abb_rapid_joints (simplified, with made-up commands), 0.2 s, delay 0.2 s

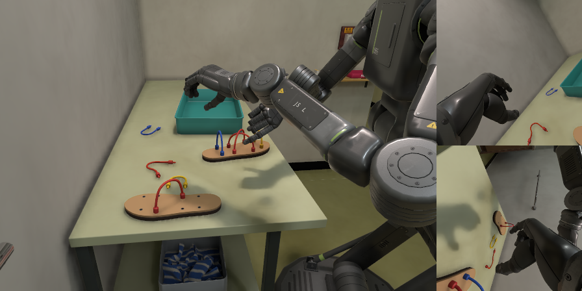R joints 30 19 -64 122 6 -63 -29, 388 65 136, 77 0 -64, 0 100 -1, 56, tips 15 -2 125, 15 95 126, 6 43 74, -10 40 66, -22 39 60. L joints 31 47 -42 120 11 -33 51, 514 117 252, 58 -40 -71, -67 26 -70, 36, tips 14 -17 126, 20 -79 128, 5 -58 118, -12 -62 118, -27 -67 109. Torso joints 378. Base. Camera 334 826 454, 17 -89 -42, -98 -19 1
T_ROB_R: MoveAbsJ [29.6,19.3,-64.4,121.6,6.3,-62.6,-29.1], v10, fine, tool0;
T_ROB_R: g_MoveTo 55.7;
T_ROB_R: Set_thumb [15.4,-1.9,124.6];
T_ROB_R: Set_index [15.3,94.6,125.8];
T_ROB_R: Set_middle [6.5,43.1,74.0];
T_ROB_R: Set_ring [-9.9,39.9,65.8];
T_ROB_R: Set_little [-21.5,39.3,59.6];
T_ROB_L: MoveAbsJ [31.0,47.4,-41.9,120.1,11.4,-32.8,50.9], v10, fine, tool0;
T_ROB_L: g_MoveTo 36.1;
T_ROB_L: Set_thumb [14.4,-17.5,125.7];
T_ROB_L: Set_index [20.0,-78.8,127.5];
T_ROB_L: Set_middle [4.5,-58.3,117.8];
T_ROB_L: Set_ring [-12.4,-61.5,117.6];
T_ROB_L: Set_little [-26.5,-67.1,108.6];
Set_torso [378.5];
Set_base [0.0,0.0,0.0];

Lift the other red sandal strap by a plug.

T_ROB_R: g_MoveTo 55.9;
T_ROB_R: Set_thumb [15.6,-2.3,124.5];
T_ROB_R: Set_index [15.3,94.7,125.8];
T_ROB_R: Set_middle [6.5,43.3,73.5];
T_ROB_R: Set_ring [-10.0,40.0,65.9];
T_ROB_R: Set_little [-21.4,39.0,59.7];
T_ROB_L: g_MoveTo 72.0;
T_ROB_L: Set_thumb [15.4,11.8,122.4];
T_ROB_L: Set_index [15.2,-106.1,123.5];
T_ROB_L: Set_middle [6.6,-43.5,74.7];
T_ROB_L: Set_ring [-9.6,-39.0,69.3];
T_ROB_L: Set_little [-21.8,-39.1,61.1];
Set_base [0.0,-0.1,0.0];
